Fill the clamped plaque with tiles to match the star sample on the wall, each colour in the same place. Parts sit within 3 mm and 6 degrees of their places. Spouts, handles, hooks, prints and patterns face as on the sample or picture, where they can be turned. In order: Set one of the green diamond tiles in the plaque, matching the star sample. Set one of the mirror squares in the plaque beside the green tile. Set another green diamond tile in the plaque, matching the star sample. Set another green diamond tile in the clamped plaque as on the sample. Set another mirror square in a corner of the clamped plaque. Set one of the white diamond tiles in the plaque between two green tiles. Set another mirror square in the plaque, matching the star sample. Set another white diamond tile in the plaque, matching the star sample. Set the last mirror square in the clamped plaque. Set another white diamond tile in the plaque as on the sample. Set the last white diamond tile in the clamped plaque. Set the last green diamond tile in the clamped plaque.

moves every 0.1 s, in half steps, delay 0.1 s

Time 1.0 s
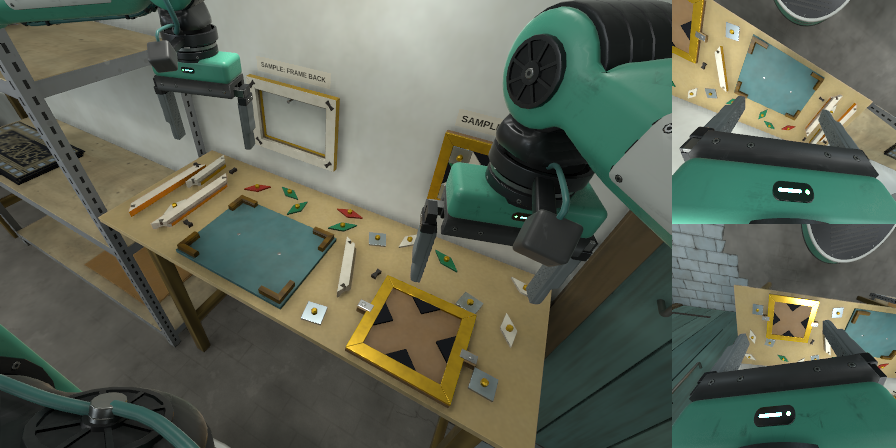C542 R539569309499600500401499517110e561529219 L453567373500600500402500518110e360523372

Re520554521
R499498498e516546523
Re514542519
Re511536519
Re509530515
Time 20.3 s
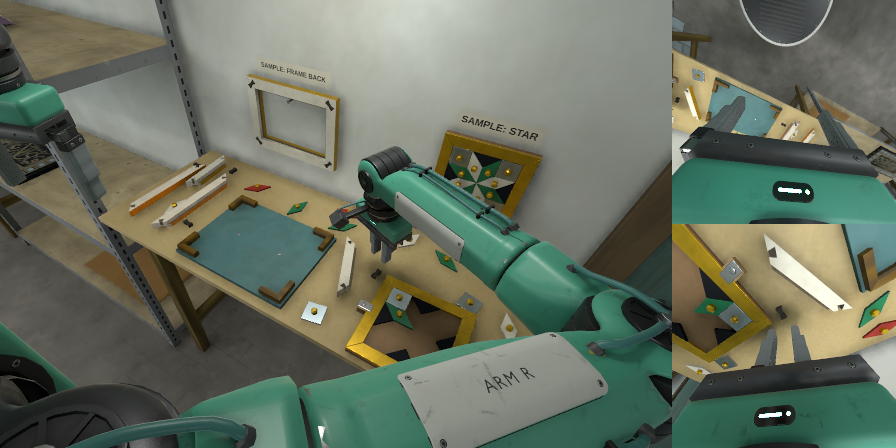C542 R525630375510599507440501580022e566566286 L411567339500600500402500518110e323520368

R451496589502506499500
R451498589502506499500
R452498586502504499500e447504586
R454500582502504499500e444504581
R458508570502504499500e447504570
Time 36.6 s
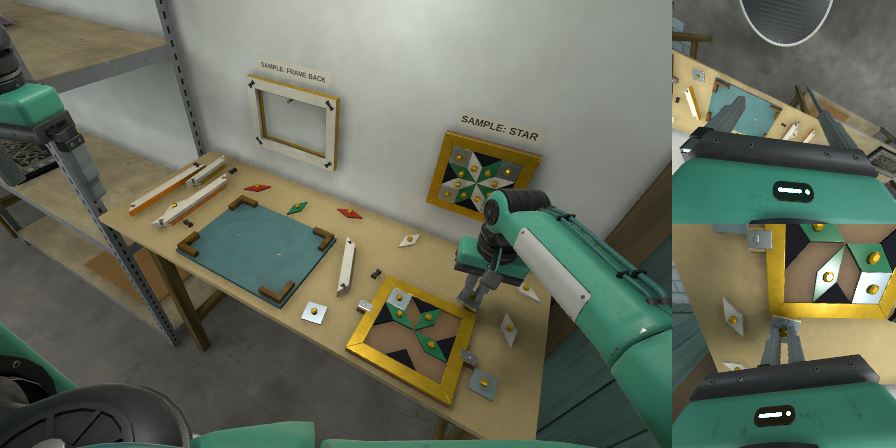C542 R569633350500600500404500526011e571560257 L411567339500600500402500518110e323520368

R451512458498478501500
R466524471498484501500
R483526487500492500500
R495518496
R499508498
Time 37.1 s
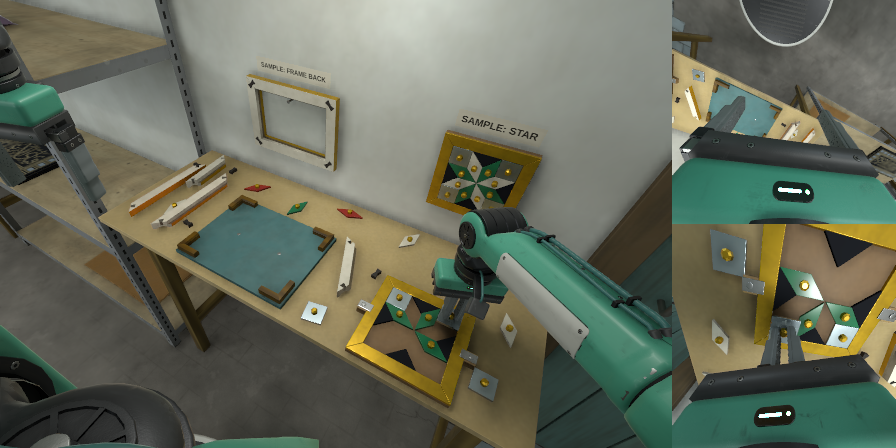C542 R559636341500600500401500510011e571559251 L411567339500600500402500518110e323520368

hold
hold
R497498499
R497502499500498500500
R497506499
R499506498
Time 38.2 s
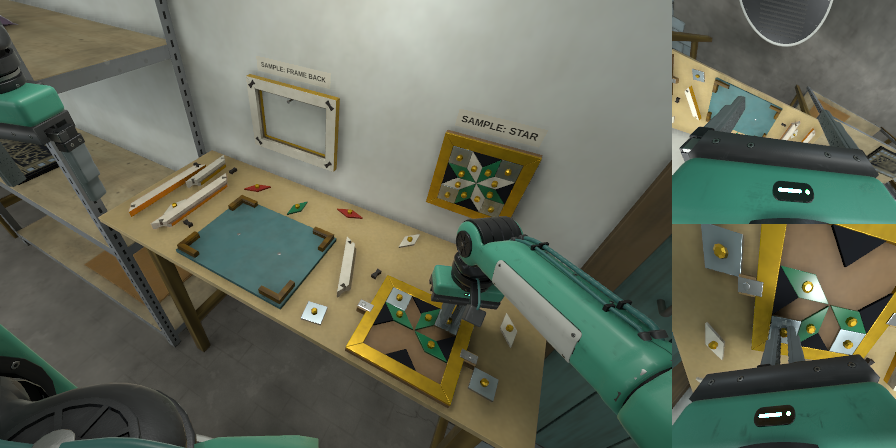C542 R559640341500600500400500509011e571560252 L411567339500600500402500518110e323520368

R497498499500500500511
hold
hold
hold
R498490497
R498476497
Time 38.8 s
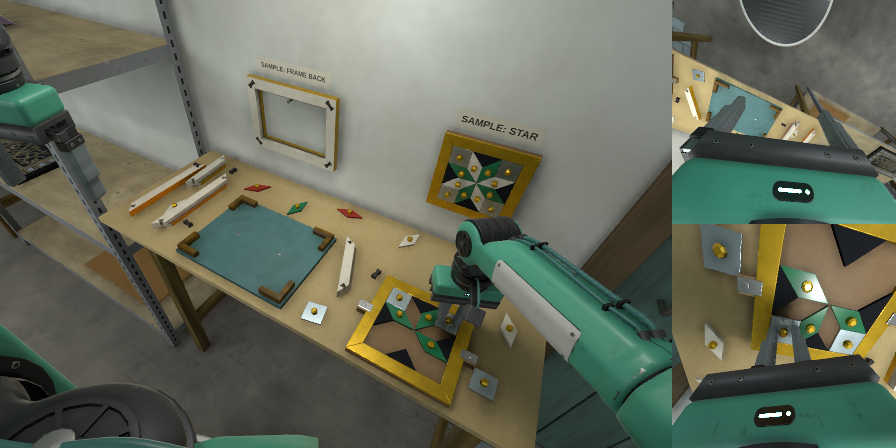C542 R559640342500600500400500509022e571560252 L411567339500600500402500518110e323520368

R509462504502504499500
R525454515506512499500
R548460525511520498500
R570472534512526497500
R587484543512528497500
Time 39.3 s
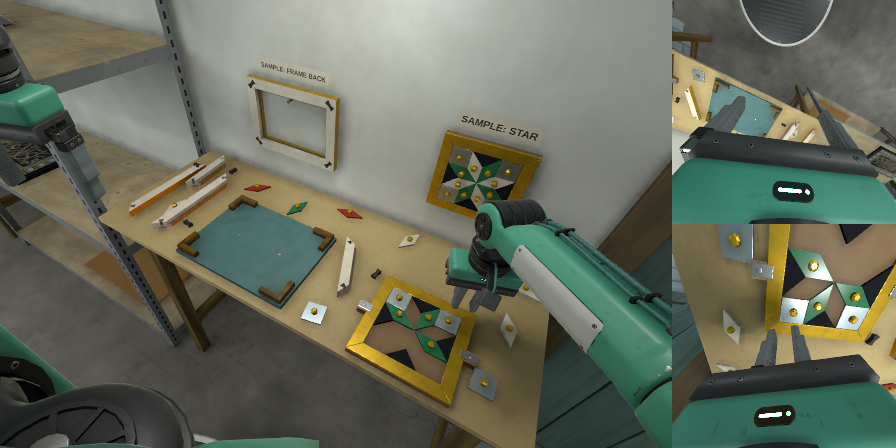C542 R566631345501600505402500520022e571558250 L411567339500600500402500518110e323520368

R591492545512528497500
R592496547513528494500
R594496546514528492500e501506539
R593498544514528492500e499504540
R589498542512528493500
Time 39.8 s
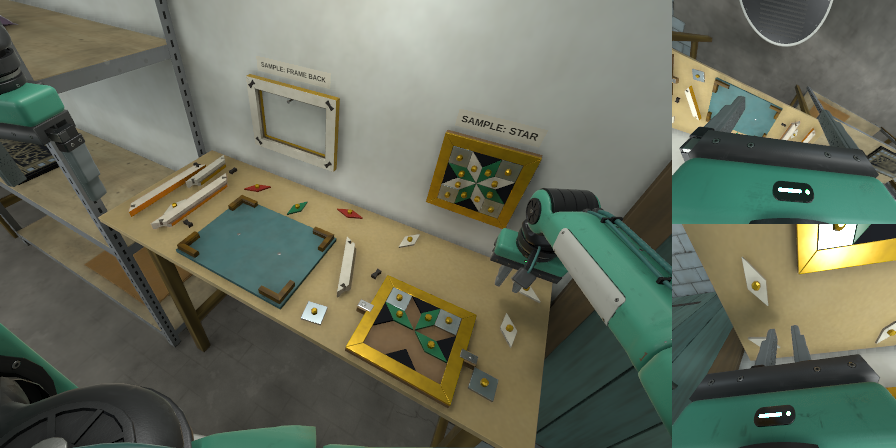C542 R591630358507599515410500544022e571560257 L411567339500600500402500518110e323520368

R578506536510524494500
R560518529509520492500
R539524518507516493500
R516524507
R503516501
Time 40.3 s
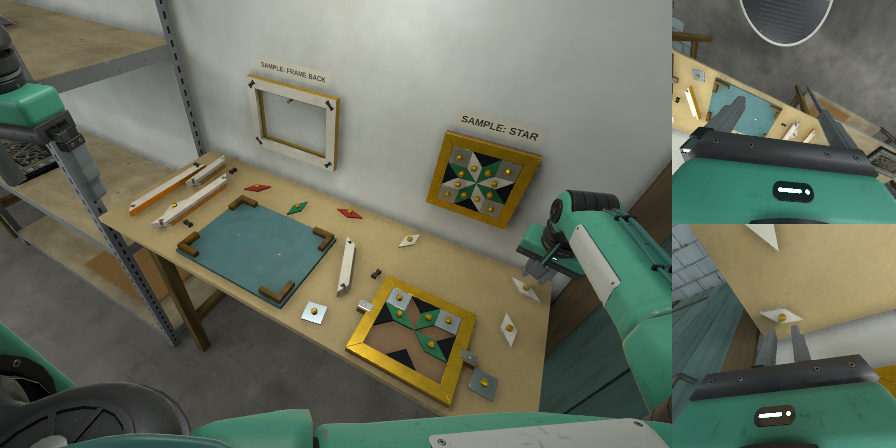C542 R608634366515597521420500560022e571563266 L411567339500600500402500518110e323520368

R497506499
hold
hold
R496512498500498500500
R495526499
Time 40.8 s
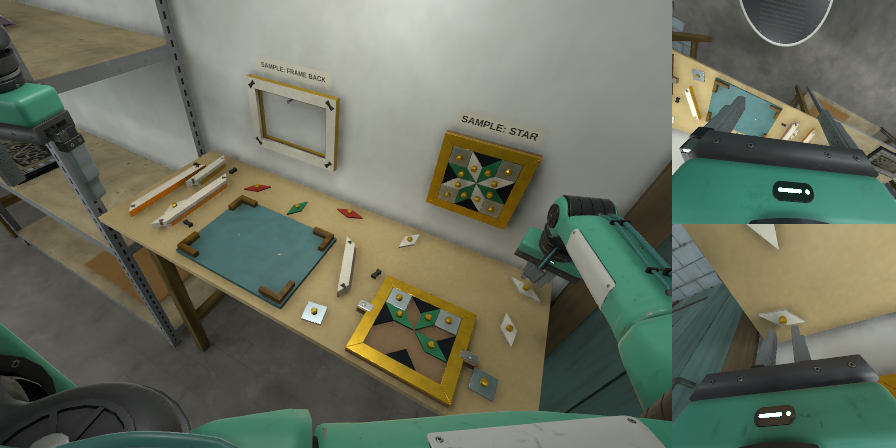C542 R608637366516597521420500560022e571563266 L411567339500600500402500518110e323520368

R496528500500498500500
R497518499
R499506498
hold
hold
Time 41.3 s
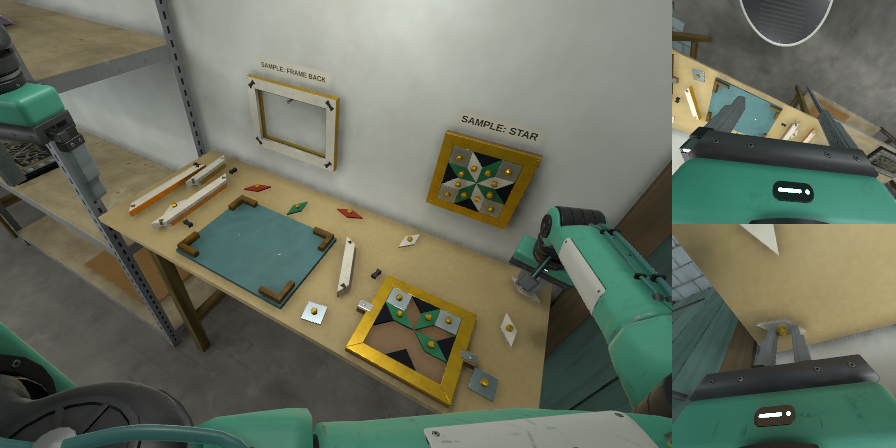C542 R607642366515597521419500559022e570565267 L411567339500600500402500518110e323520368

R498498497500500500478
hold
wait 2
R499494498
R499476498
R496456498500498500500
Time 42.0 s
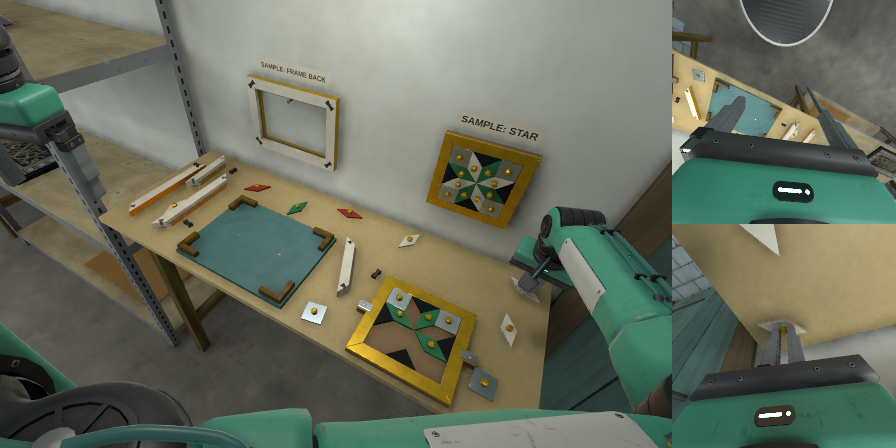C542 R607642365515597521419500559011e570565267 L411567339500600500402500518110e323520368

R478444490500488500500
R456446478500474500500
R434458465500466500500
R420472457500464500500
R412486455500462500500
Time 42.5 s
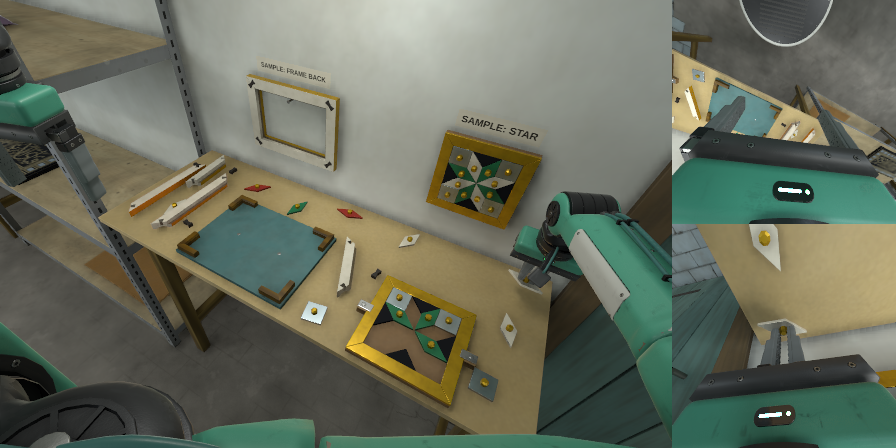C542 R599631361512597523411500546011e571561258 L411567339500600500402500518110e323520368

R411496454500462500500
R410500452500462500500
R410500452499460503500
R408498453499460503500
R408500453500462500500
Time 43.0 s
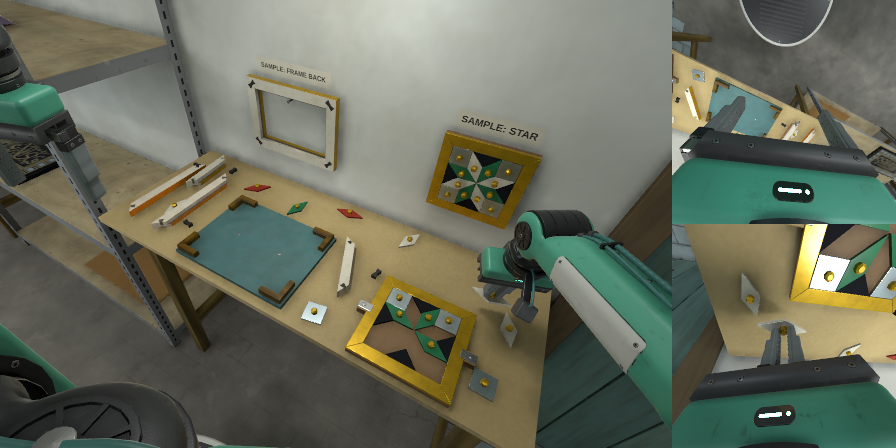C542 R577629349504597526401501512011e571556243 L411567339500600500402500518110e323520368

R410502452500462500500
R414506454498462501500
R428518462498466501500
R447530471500472500500e499504494
R471532483501484502500e501506502
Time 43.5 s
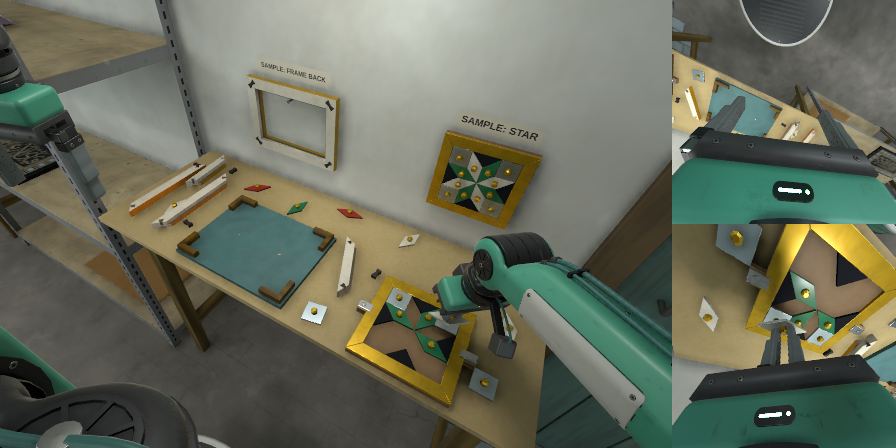C542 R554631338495597525402500479011e569552234 L411567339500600500402500518110e323520368

R489526493e502506508
R497512499e504504510
Re501506506
hold
hold
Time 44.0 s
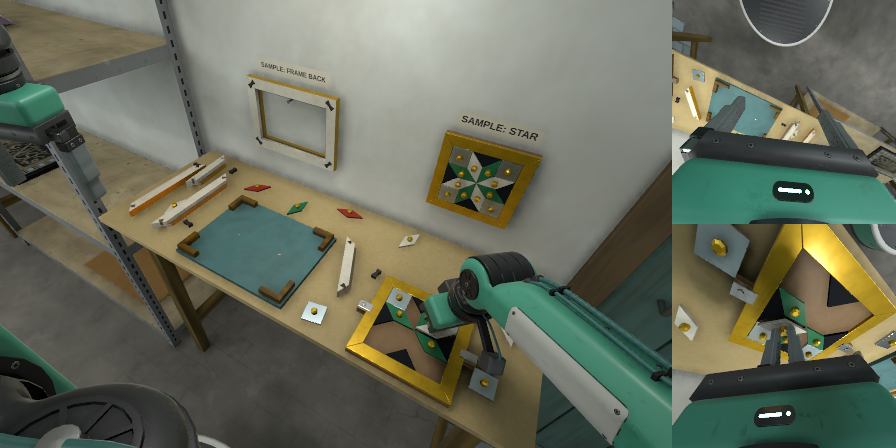C542 R551637336492596525404500472011e569553234 L411567339500600500402500518110e323520368

R499502498499498498500
R499506498
R497508499500498500500
R499506498
R499506498
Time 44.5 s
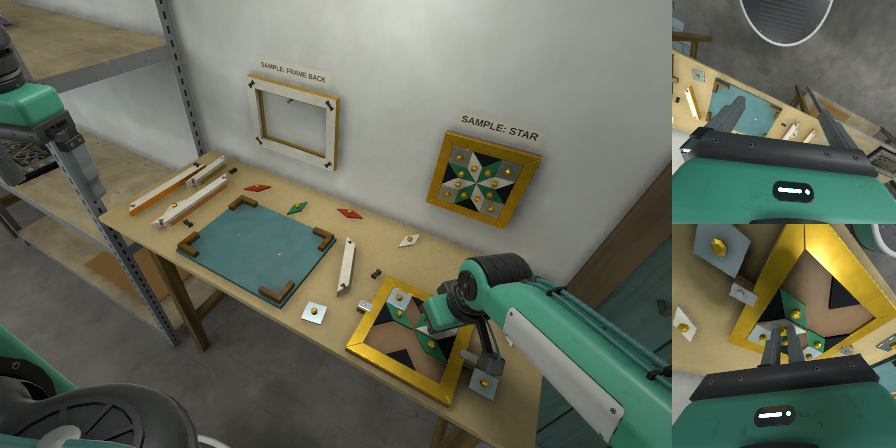C542 R551638336492597525404500470011e570553235 L411567339500600500402500518110e323520368

R499506498
hold
hold
R497500499500500500511
hold
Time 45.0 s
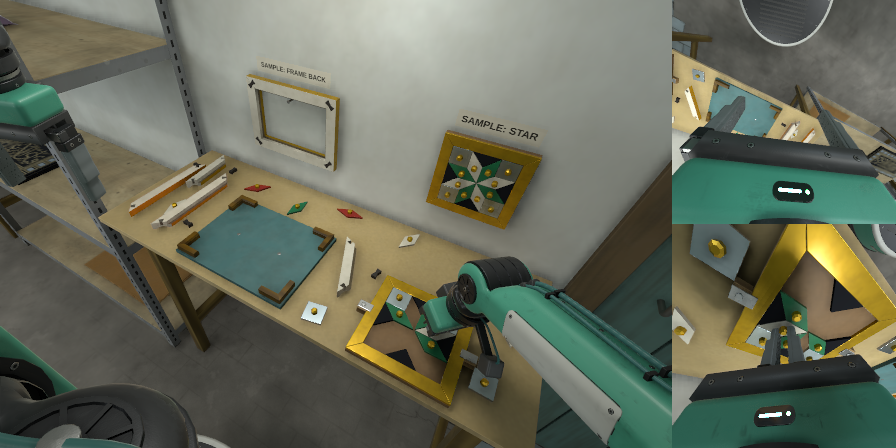C542 R551640336492597525405500470011e570554235 L411567339500600500402500518110e323520368

hold
hold
R499494498
R499482498
R500470496499498498500
R509462480493492497500
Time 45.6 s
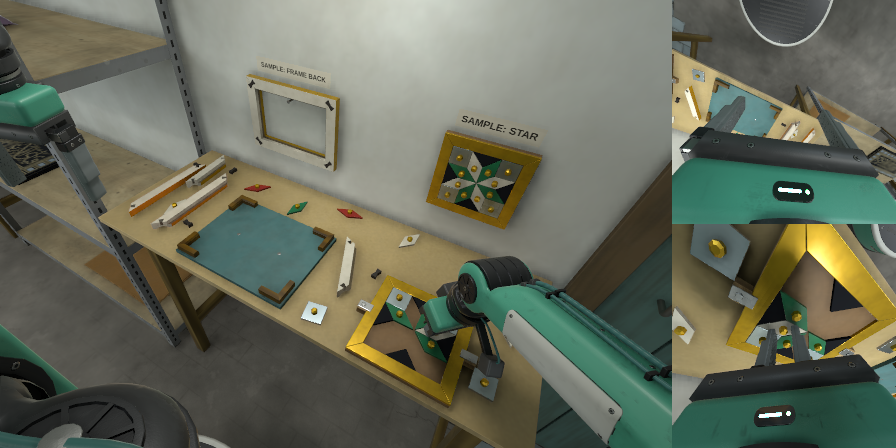C542 R551639336492597525405500470022e570553235 L411567339500600500402500518110e323520368

R522462463488482496500
R537470449484476493500
R545484440483474492500
R548492433483474492500
R548498433483476492500
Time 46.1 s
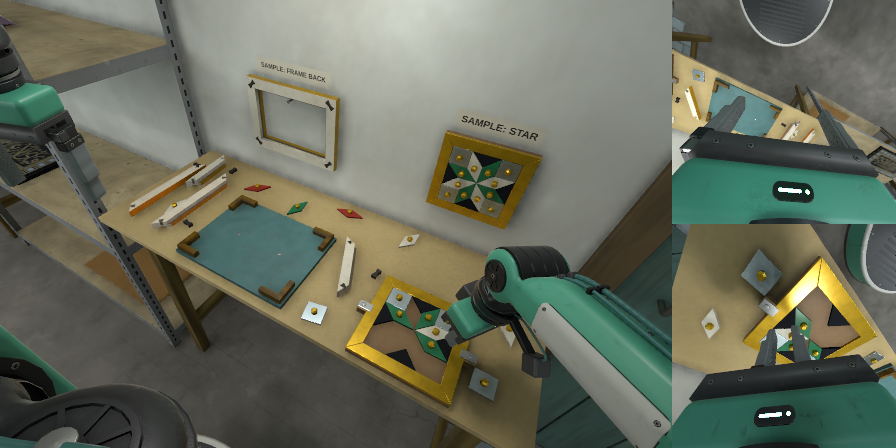C542 R558631326494599513410501455022e568550229 L411567339500600500402500518110e323520368

R541510444485478491500
R532520457488480491500
R518522475491488494500
R504520491
R497512499
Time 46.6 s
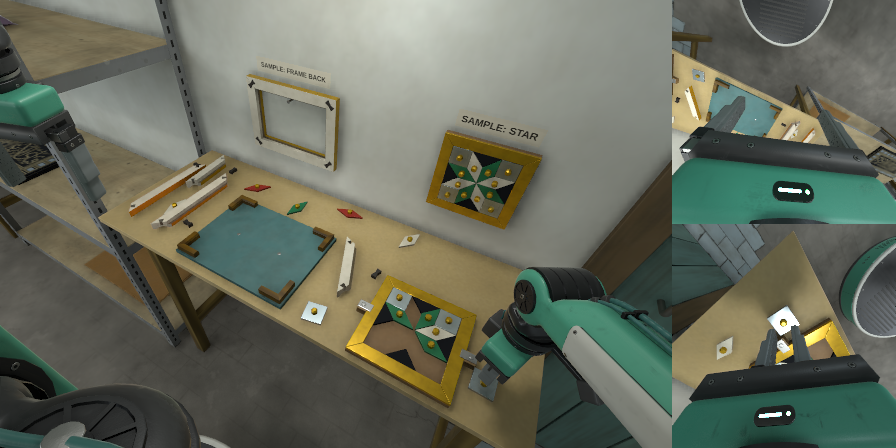C542 R568635313500600501420500440022e567548225 L411567339500600500402500518110e323520368

hold
hold
hold
R500512500
R500526500500498500500
R498528501
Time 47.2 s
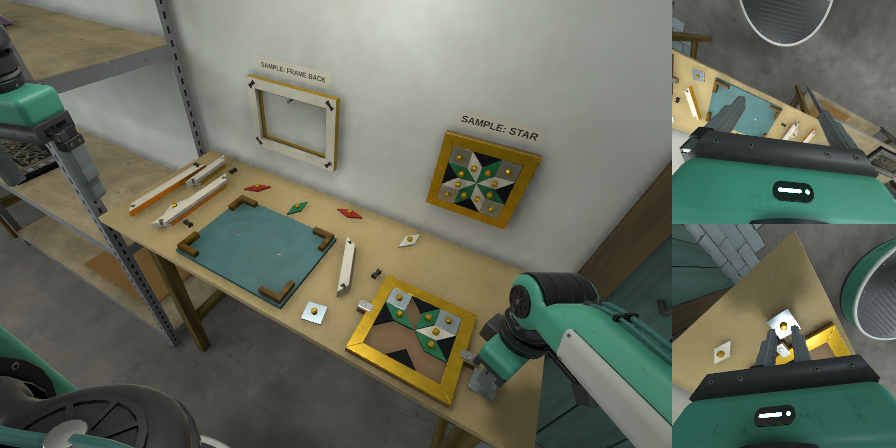C542 R568638313500600500420500440022e567548226 L411567339500600500402500518110e323520368

R497520499
hold
R499500498
hold
R499498498500500500478
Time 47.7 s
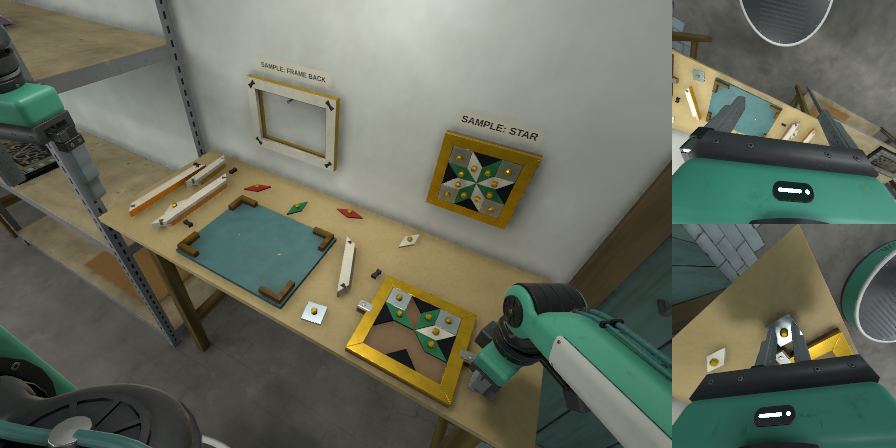C542 R569643313500600500421500439022e568549228 L411567339500600500402500518110e323520368

hold
hold
hold
R497486499
R497466499e498506489
R485452502
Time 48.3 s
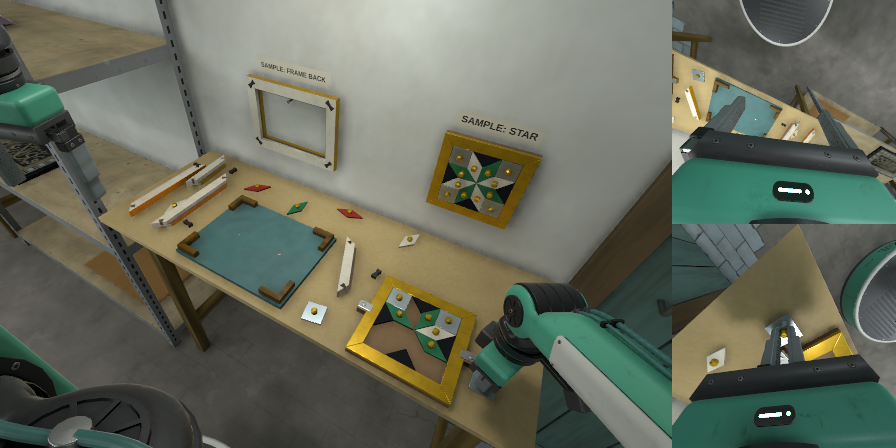C542 R568642313500600500421500439011e567549227 L411567339500600500402500518110e323520368

R464450506500498500500
R439462511
R418476520500498500500
R415496519500496500500
R428514516
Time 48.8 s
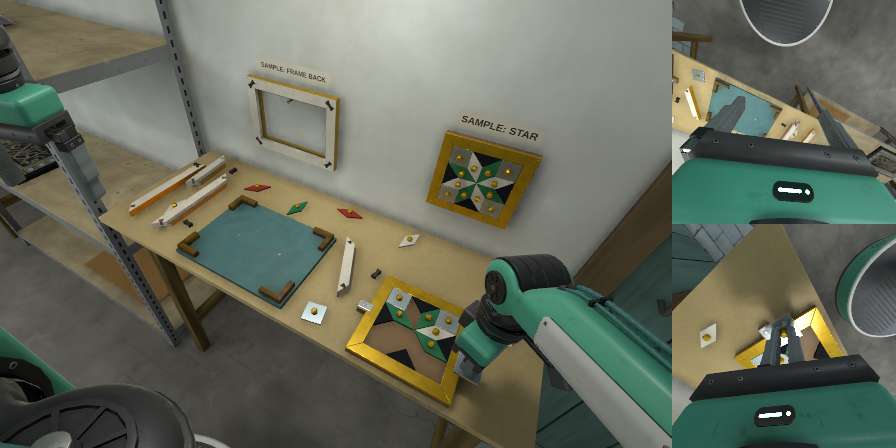C542 R557632316500600500421500438011e567550227 L411567339500600500402500518110e323520368

R451524509
R478526502
R493518500
R499508498
hold
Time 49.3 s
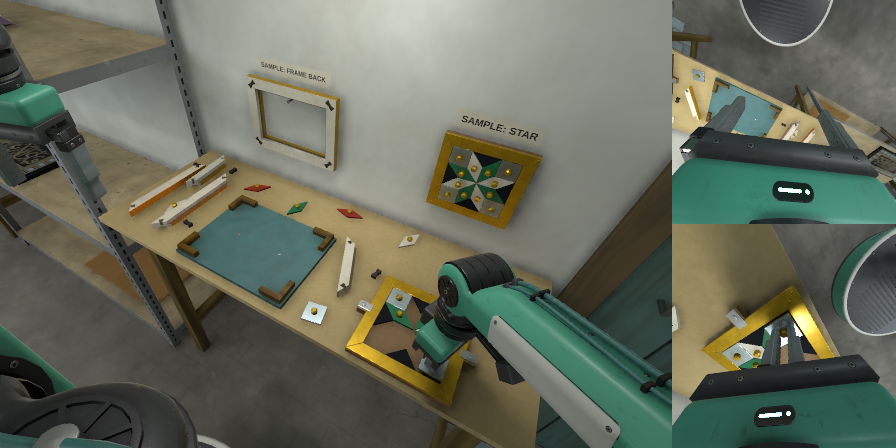C542 R546637319500600500422500437011e569552233 L411567339500600500402500518110e323520368

hold
hold
R497498499500498500500
R496502498
R496506498
R497506499
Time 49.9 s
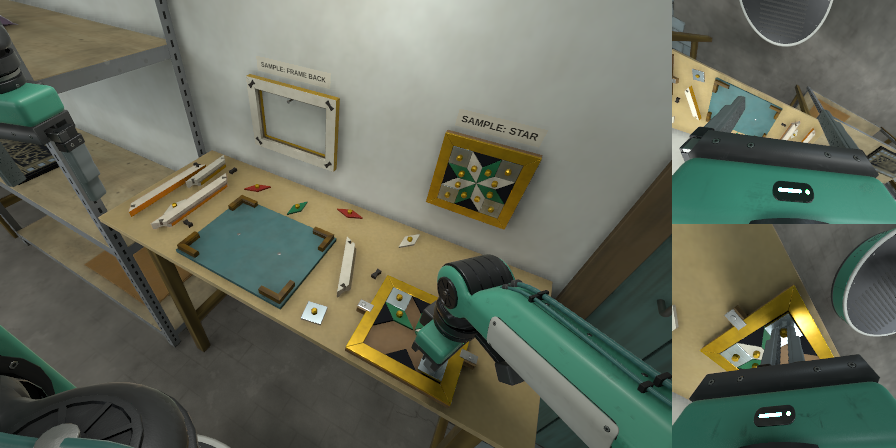C542 R546638319500600500423500436011e569552233 L411567339500600500402500518110e323520368

R499506498
R499506498
hold
hold
hold
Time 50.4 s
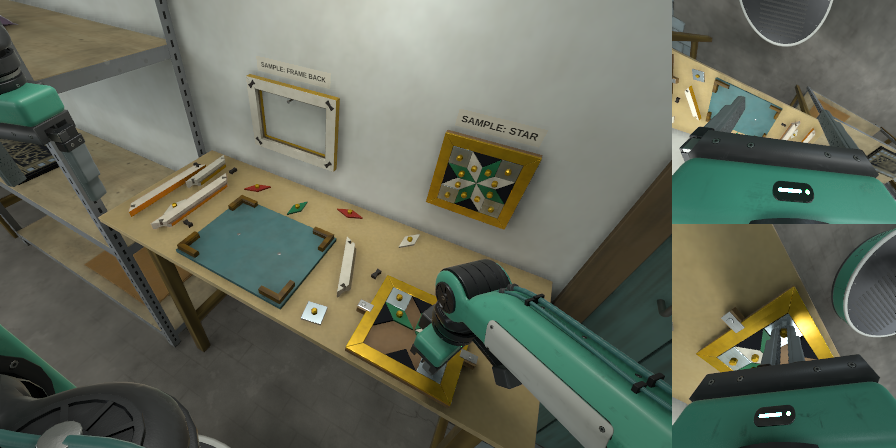C542 R546640319500600500423500436011e569552233 L411567339500600500402500518110e323520368

R499498498500500500511
hold
hold
hold
R497490499
R497476499
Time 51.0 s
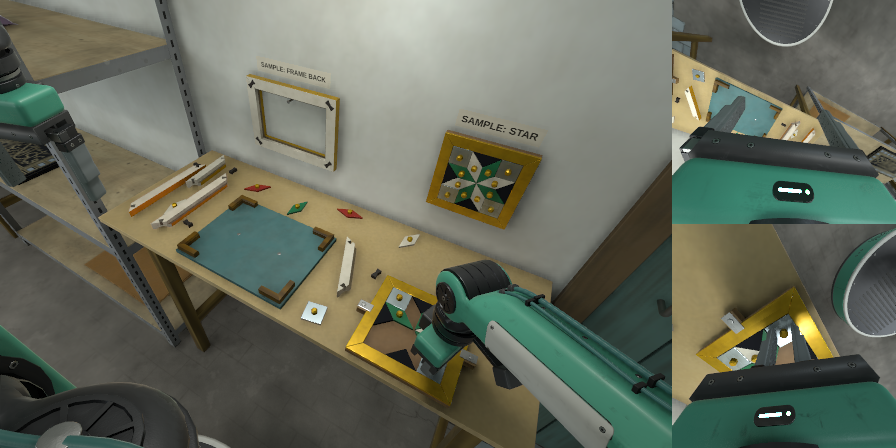C542 R546640318500600500423500436022e569552233 L411567339500600500402500518110e323520368

R507464503502496499500
R522458510500494500500
R543462521500490500500
R561474531500488500500
R574484537500488500500
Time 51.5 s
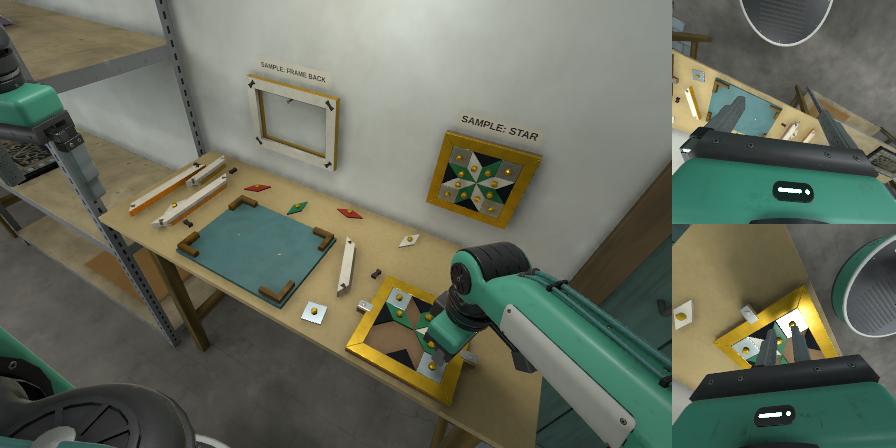C542 R551632321500600500426500433022e569552232 L411567339500600500402500518110e323520368

R581492540500488500500
R582496542502486499500
R583498541501486497500
R581498540501488497500
R575500539500488500500
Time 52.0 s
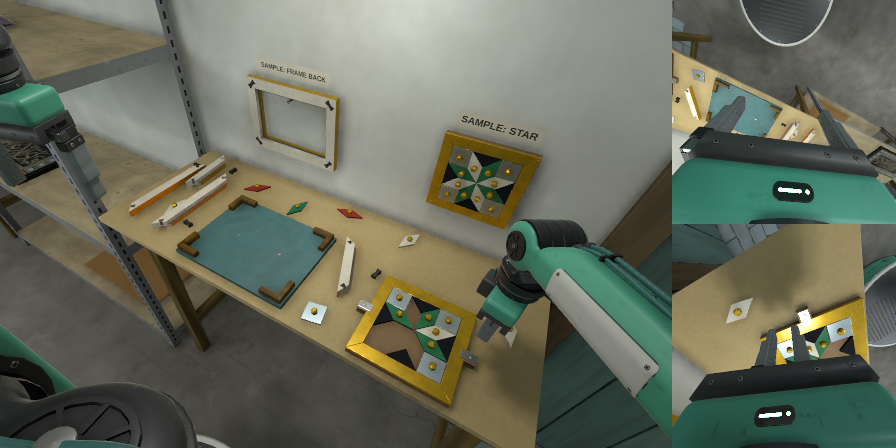C542 R573631332500600500434500425022e570555240 L411567339500600500402500518110e323520368

R565508533500488500500
R551518525502490499500
R532524513501494497500
R512524504
R502516499
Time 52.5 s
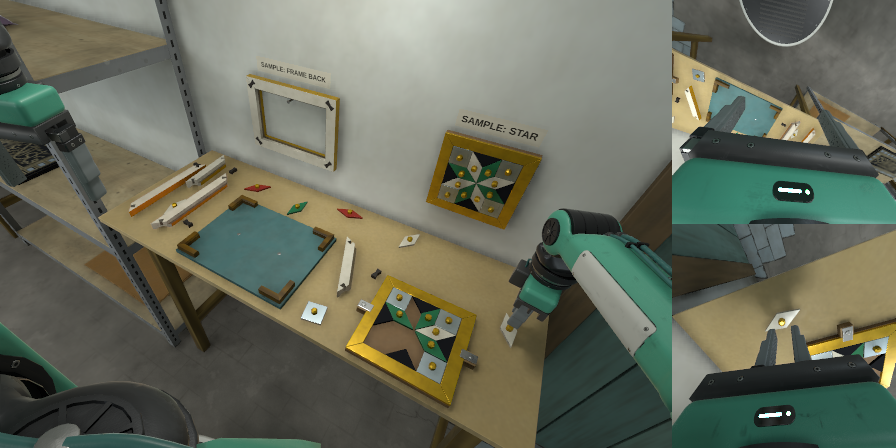C542 R588634340499600500441499419022e571558249 L411567339500600500402500518110e323520368

R499506498502500499500
hold
hold
R497512499
R497526499500498500500
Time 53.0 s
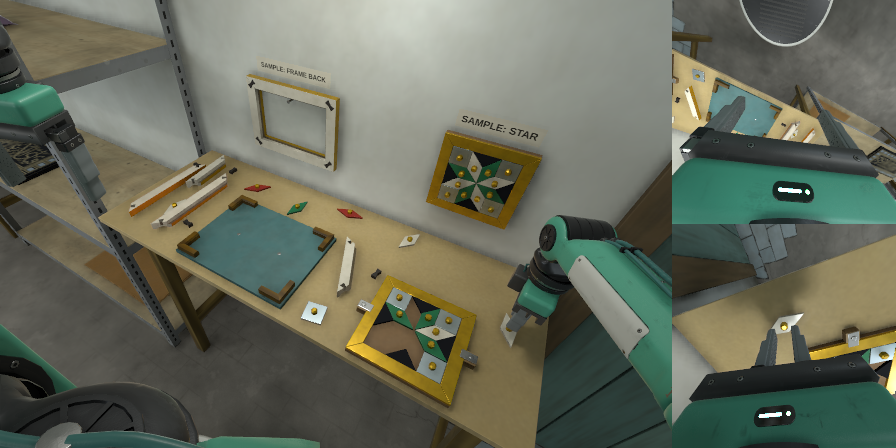C542 R589637340500600500442500419022e571559250 L411567339500600500402500518110e323520368

R497526499
R497518499
R496508498
hold
hold
